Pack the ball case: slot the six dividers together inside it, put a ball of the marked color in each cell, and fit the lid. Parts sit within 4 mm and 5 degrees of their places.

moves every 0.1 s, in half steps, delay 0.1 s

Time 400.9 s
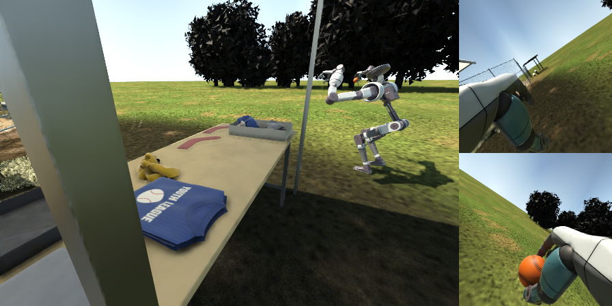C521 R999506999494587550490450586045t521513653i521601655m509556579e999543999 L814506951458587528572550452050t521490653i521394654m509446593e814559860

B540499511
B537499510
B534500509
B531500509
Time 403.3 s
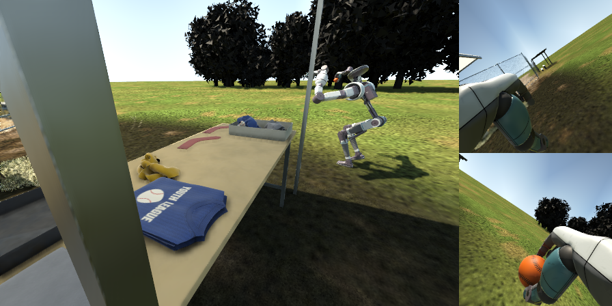C521 R947506999488586549480450584045t521513653i521601655m509556579e999543999 L774506976455587523577550461050t521490653i521394654m509446593e785559887

B544501514
B547501515
B550500516
B553500517
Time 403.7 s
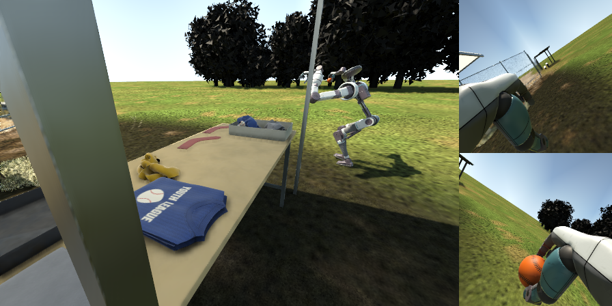C521 R925505999486586548476450583045t521513653i521601655m509556579e999543999 L759506983454587521579550465050t521490653i521394654m509446593e774559895

B555501518
B558501518
B560501519
B563501520
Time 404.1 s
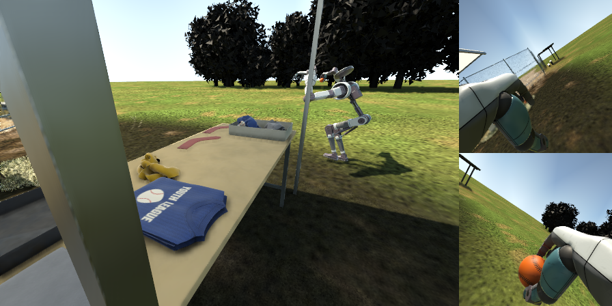C521 R897505999483586548471450582045t521513653i521601655m509556579e999543999 L740506991453587518581550469050t521490653i521394654m509446593e760559904

B565501521
B567501521
B568501522
B569502522
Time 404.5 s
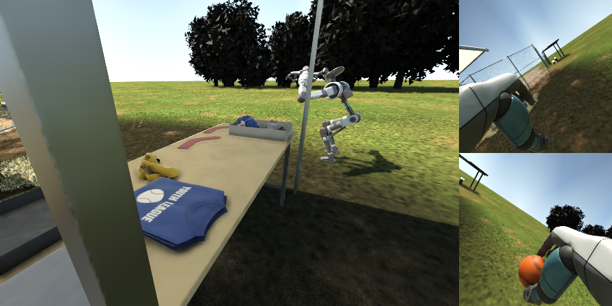C521 R864506999480586546466450580045t521513653i521601655m509556579e972543999 L717506999452587515583550474050t521490653i521394654m509446593e742559913

B571502523
B573501523
B574501523
B574502524
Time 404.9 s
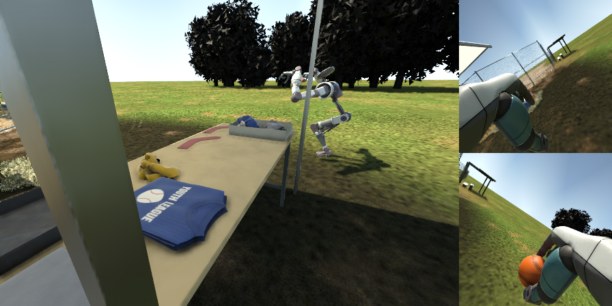C521 R827506999477586545461450577045t521513653i521601655m509556579e936543999 L691506999451587512584550480050t521490653i521394654m509446593e723559922

B575502524
B576501524
B576501524
B576502525
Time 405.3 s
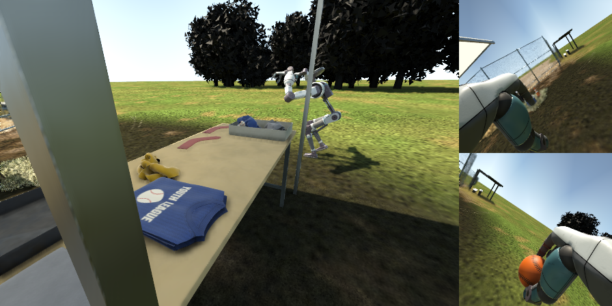C521 R787506999474586543455450574045t521513653i521601655m509556579e896543999 L664506999451587508585550486050t521490653i521394654m509446593e702559930

B576502524
B576502524
B575502524
B575501524
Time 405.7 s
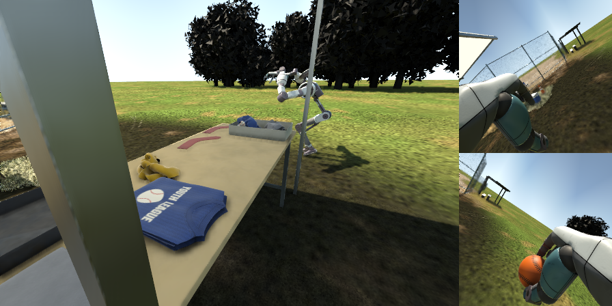C521 R746506999471586541450450570045t521513653i521601655m509556579e855543999 L637506999450587504586550493050t521490653i521394654m509446593e681559936

B574501524
B573501523
B572502523
B571502522
